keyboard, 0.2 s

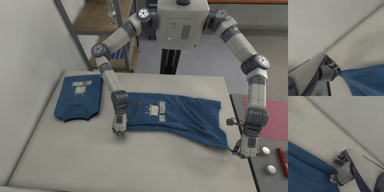R -135 825 290, 0 100 0, -7 0 -100, 39, tips 15 20 124, 21 74 125, 4 74 125, -12 75 122, -28 77 110. L 446 775 153, 0 100 0, 7 0 100, 0, tips 15 -42 125, 22 -52 126, 4 -48 126, -12 -47 122, -28 -49 109. Base. Camera 1641, -2 84 54, 100 2 0

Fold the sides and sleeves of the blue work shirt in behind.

R> x8 thumb 0 4 0 index 0 -4 0 middle 0 -5 0 ring 0 -6 0 little 0 -4 0
